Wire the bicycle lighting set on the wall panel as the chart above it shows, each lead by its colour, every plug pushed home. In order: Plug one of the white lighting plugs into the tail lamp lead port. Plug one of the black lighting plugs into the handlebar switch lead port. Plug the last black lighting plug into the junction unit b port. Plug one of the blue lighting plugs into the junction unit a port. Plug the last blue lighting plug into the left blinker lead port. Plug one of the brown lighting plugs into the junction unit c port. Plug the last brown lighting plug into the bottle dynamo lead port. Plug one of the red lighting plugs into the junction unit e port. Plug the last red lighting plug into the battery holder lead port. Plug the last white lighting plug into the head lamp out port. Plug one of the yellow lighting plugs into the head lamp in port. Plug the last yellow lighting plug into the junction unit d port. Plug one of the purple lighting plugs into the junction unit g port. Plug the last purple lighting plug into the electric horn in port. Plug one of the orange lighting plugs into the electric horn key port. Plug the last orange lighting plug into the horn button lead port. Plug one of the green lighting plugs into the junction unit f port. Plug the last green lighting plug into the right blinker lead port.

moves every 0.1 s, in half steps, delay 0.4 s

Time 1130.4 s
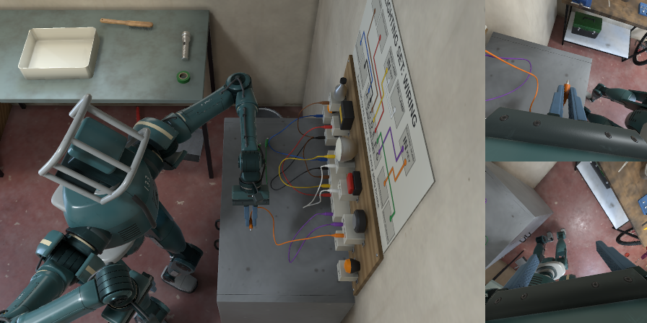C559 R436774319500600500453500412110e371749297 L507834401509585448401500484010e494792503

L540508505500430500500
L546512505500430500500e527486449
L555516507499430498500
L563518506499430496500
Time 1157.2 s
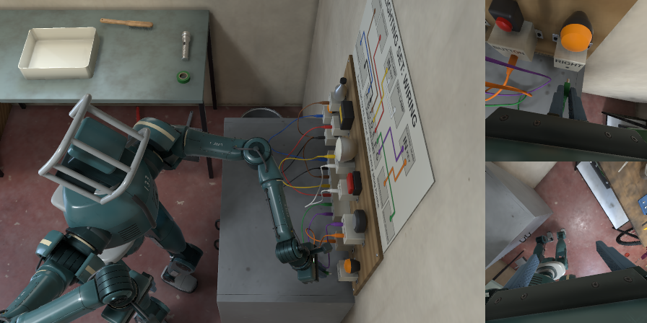C559 R436774319500600500453500412110e371749297 L562855370555583500500500400011e508793439

L520500502
L521500499
L523498499
L527500497
L533500497
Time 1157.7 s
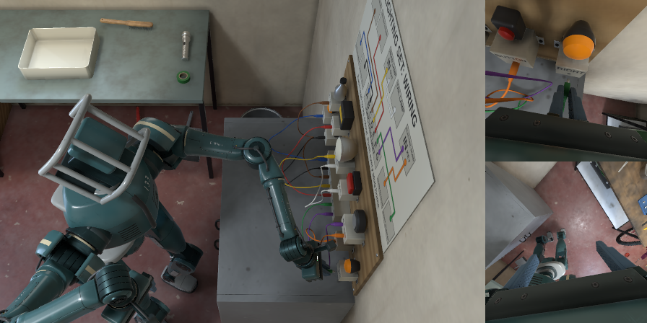C559 R436774319500600500453500412110e371749297 L566855372555583500500500400011e509794439

L531500498
hold
hold
hold
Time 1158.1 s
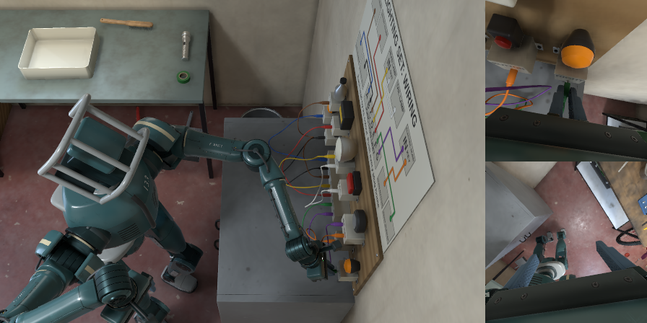C559 R436774319500600500453500412110e371749297 L568855371554584501500501400011e508795437

L509500501
L501500502498502494511
L498500501
hold
L496500499
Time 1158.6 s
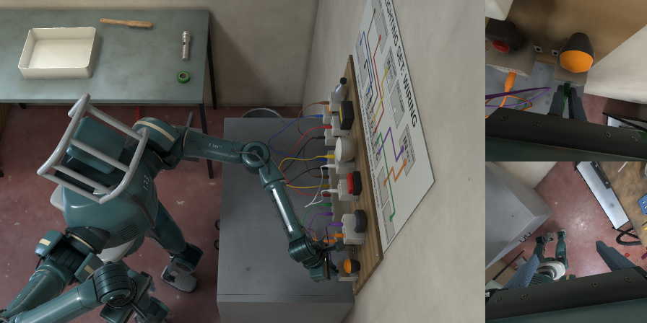C559 R436774319500600500453500412110e371749297 L569855371553585501501501400011e508796437

L496498501
L485486501e500482506
L466468501
L442452503501498502500
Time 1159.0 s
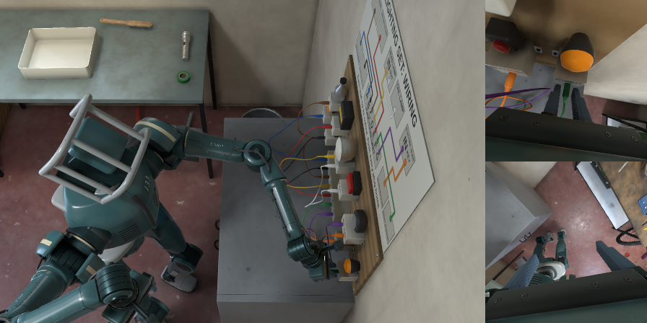C559 R436774319500600500453500412110e371749297 L569855372555583500500500400022e508795438

L425442504502498506503
L415438504502500512500
L411438505500500519503e497460516
L408436504501500523500e494458513
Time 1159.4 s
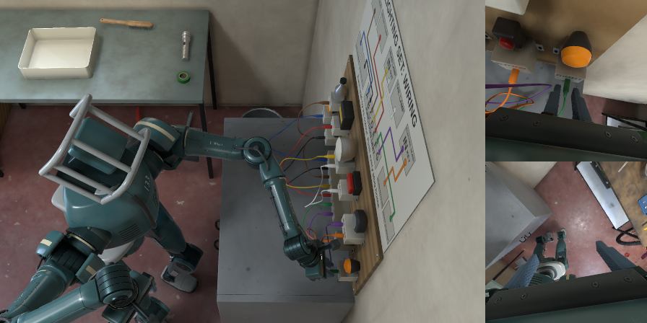C559 R436774319499600500453500412110e371749297 L566852371555583500500500400022e508792440

L410434503502500525500e492462507
L421440504502498525500e492470503
L434450504501498523503e494476500
L450464502501500516500
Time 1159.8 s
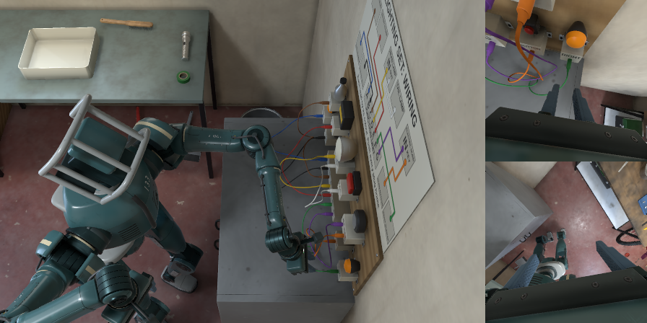C559 R436774319499600500453500412110e371749297 L549839371549587500500500400027e508784445

L466476501501500510500
L483488499
hold
hold
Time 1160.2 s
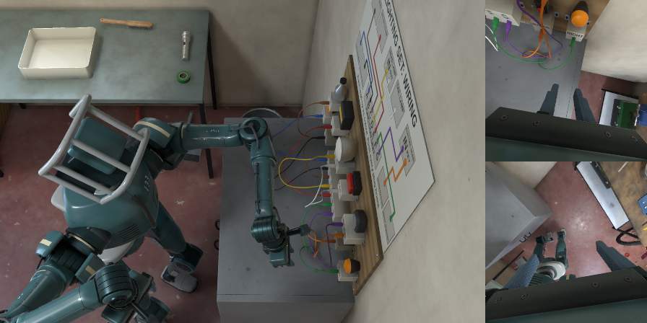C559 R436774319499600500453500412110e371749297 L532827372534594500500500400030e507777446

hold
hold
hold
hold
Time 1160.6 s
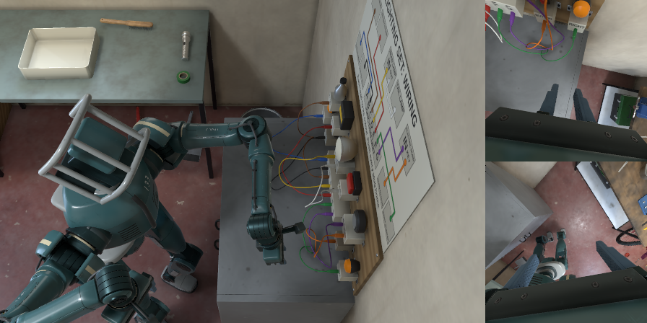C559 R436774319499600500453500412110e371749297 L528823371530595500500500400030e506776446

hold
hold
hold
hold
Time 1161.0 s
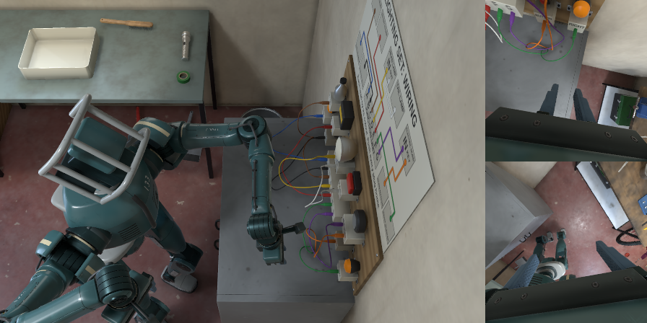C559 R436774319500600500453500412110e371749297 L528823371530595500500500400030e506776446

hold
hold
hold
hold
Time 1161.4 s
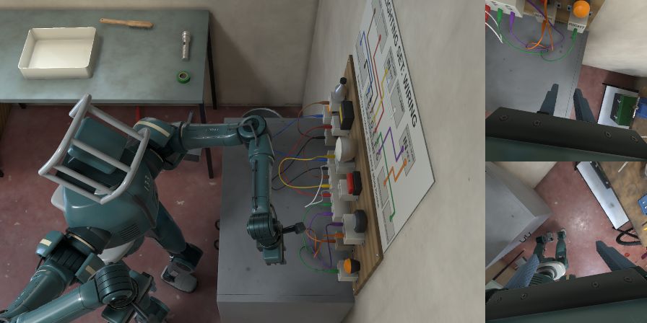C559 R436774319500600500453500412110e371749297 L528823371530596500500500400030e506776445

done
